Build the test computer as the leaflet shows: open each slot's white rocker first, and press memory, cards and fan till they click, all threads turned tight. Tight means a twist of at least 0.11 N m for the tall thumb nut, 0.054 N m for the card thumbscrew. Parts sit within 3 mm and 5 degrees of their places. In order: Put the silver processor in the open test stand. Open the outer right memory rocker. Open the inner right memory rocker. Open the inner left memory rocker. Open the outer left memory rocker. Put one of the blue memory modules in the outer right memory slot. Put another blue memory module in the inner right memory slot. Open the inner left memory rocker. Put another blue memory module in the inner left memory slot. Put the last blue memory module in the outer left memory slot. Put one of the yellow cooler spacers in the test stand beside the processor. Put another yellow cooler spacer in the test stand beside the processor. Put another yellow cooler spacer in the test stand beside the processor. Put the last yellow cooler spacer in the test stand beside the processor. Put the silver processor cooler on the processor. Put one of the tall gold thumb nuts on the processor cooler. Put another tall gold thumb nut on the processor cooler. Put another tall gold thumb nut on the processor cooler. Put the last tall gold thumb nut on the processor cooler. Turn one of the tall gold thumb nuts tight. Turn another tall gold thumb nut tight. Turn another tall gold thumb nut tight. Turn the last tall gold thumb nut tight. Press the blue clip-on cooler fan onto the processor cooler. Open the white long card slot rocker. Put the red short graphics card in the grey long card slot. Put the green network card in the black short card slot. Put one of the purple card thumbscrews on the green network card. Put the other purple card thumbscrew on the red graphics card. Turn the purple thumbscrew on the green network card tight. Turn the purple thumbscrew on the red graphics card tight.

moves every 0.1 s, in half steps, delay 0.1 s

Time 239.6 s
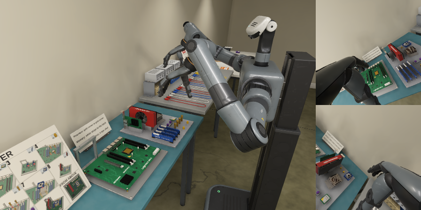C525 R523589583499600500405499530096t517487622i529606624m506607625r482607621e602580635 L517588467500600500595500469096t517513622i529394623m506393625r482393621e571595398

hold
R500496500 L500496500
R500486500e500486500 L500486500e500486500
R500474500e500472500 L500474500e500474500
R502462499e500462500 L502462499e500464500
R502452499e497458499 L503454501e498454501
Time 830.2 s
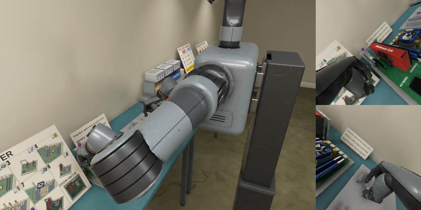C525 R490644522500600499409501541007t516530624i525563625m506544574r487540567e599582541 L438642413500600499574499433020t516471623i525435625m506435625r487459567e486558319

R574518575500508500500e559422498
R572520574502508499500e551436491
R569520569503506501500e544448485
R556520555503506501500
R542520540
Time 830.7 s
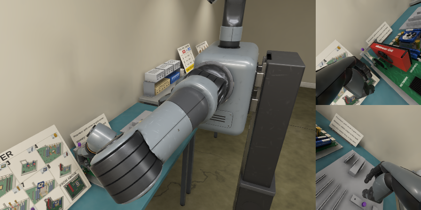C525 R510649542500600499412500547007t516530624i525563625m506544574r487540567e614563539 L438642413500600499574499433020t516471623i525435625m506435625r487459567e486558319

R527524529500504500500
R519526520
R510520511
hold
hold
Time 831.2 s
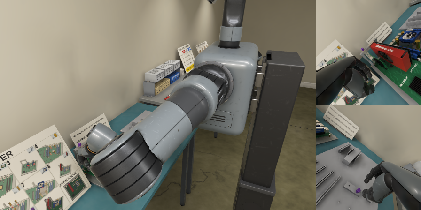C525 R518655550499600500413500549007t516530624i525563625m506544574r487540567e618564536 L438642413500600499574499433020t516471623i525435625m506435625r487459567e486558319

hold
hold
R500518500t500498500i500502500
R500536500
R500542500
R499538498
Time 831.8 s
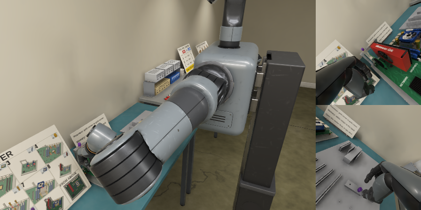C525 R518659550499600500413500549009t516528624i525564625m506544574r487540567e618568535 L438642413500600499574499433020t516471623i525435625m506435625r487459567e486558319

R499532498
R502528499t501500500
R502516499
R500504500
hold
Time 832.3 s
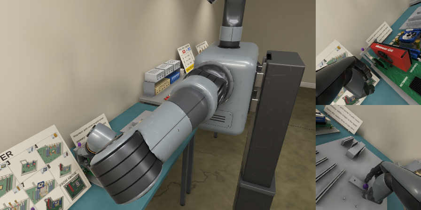C525 R518667549499600500413500549010t517528624i525565625m506544574r487540567e618575533 L438642413500600499574499433020t516471623i525435625m506435625r487459567e486558319

hold
R500500500t500503500i500497500
Rt500505500i500495500
Rt500505500i500495500
Rt500505500i500494500
Rt500504500i500494500
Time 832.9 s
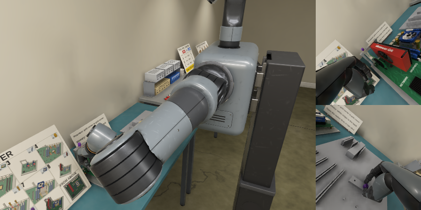C525 R517667549499600500413500549003t517532624i525560625m506544574r487540567e618575533 L438642413500600499574499433020t516471623i525435625m506435625r487459567e486558319

Rt500501500i500498500
Rt500505498i499495497r500500499
Rt501510497i499491496m500500497r500500497
Rt502513496i499488495
R500492500m500500497r500500497
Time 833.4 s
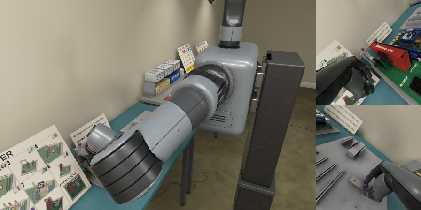C525 R517667549499600500413500549000t516534623i524558624m506544573r487540565e618575533 L438642413500600499574499433020t516471623i525435625m506435625r487459567e486558319

R500486500t503512496i499488495m500500497r500500497
R500482500m500500497r500500497
R500484500m500500497r500500497
R500490500
Rm500500497r500501497
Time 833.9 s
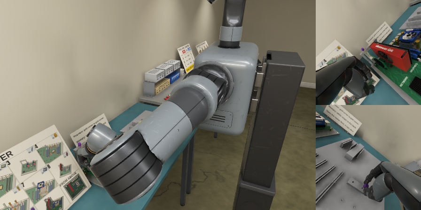C525 R517664549499600500413500549000t516535623i524557624m506544568r487540560e618572533 L438642413500600499574499433020t516471623i525435625m506435625r487459567e486558319

hold
hold
Ri499488496m500500497r500501499
hold
hold
R480492483500492500500m500501499r500501499
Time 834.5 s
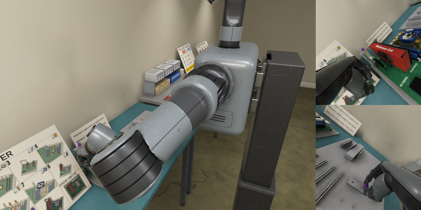C525 R517663549499600500413500549000t516535623i524557625m506544564r487542557e618572534 L438642413500600499574499433020t516471623i525435625m506435625r487459567e486558319

R459484462500484500500
R442476446502478499500e460498528
R434472437500474500500
R428470435499474498500
R427470433499472498500
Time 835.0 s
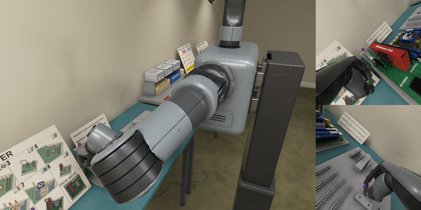C525 R506659539499600500406499535000t516535623i524557625m506545563r486543556e610572539 L438642413500600499574499433020t516471623i525435625m506435625r487459567e486558319

R428470430498472501500
R429470432498472501500
R426468431500472500500
R426468431500472500500
R426470431498472501500
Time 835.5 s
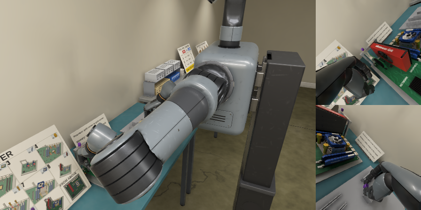C525 R486651520500600500400500509000t516535623i524557625m506545563r486543556e594579544 L438642413500600499574499433020t516471623i525435625m506435625r487459567e486558319

R427470433498472501500
R427470433498472501500t504512497i499487495
R429470432500472500500
R429470432500472500500
R426470431498472501500
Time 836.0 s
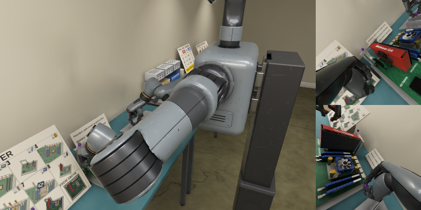C525 R466643501501600500402501482000t516535623i524557625m506545563r486543556e571585545 L438642413500600499574499433020t516471623i525435625m506435625r487459567e486558319

R426470431499472503500
R427468433501472502500
R429468432500472500500
R426470431498472501500
R427472433498472501500
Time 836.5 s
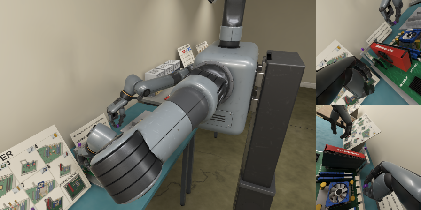C525 R446634482500600501410501456000t516535623i524557625m506545563r486543556e545586539 L438642413500600499574499433020t516471623i525435625m506435625r487459567e486558319

R427470433498472501500
R433474435501474502500
R438478441501478502500
R450486453498482501500
R463494465498486501500
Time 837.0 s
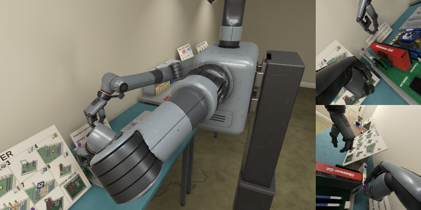C525 R427628465501600501424501435000t516535623i524557625m506545563r486543556e522581527 L438642413500600499574499433020t516471623i525435625m506435625r487459567e486558319

R473506477499490503500
R483516484501492502500
R492524493t505512496e489500487
R496526497
R500516500
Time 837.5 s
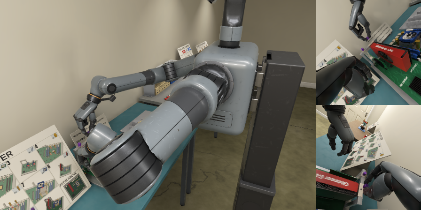C525 R420630458500600501431501428000t516535623i524557625m506545563r486543556e514579519 L438642413500600499574499433020t516471623i525435625m506435625r487459567e486558319

hold
hold
R501500502
hold
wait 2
R498506501499500498500
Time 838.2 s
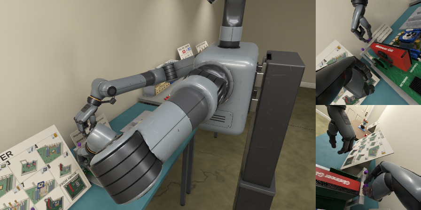C525 R420632458500600501431501428000t518534623i524557625m506545563r486543556e515580519 L438642413500600499574499433020t516471623i525435625m506435625r487459567e486558319

R495514503498500496500
R496516500
R497514499
R500508500
R501502502
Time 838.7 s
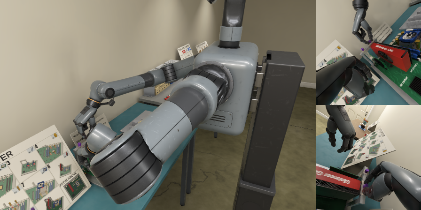C525 R419636458502600500431501428000t518534623i524557625m506545563r486543556e514580517 L438642413500600499574499433020t516471623i525435625m506435625r487459567e486558319

hold
hold
Rt502513496i499488495
R501502502500504500500
R501502502500520500500
R501502502500540500500
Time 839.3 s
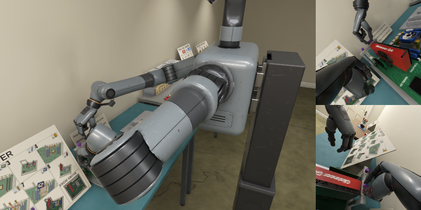C525 R419636458502600500428501430000t517534623i524557625m506545563r486543556e514581517 L438642413500600499574499433020t516471623i525435625m506435625r487459567e486558319

R502502504500566500500
R503502505500586500500
R504502505500598500500
R504502503500606500500
R504502503500608500500
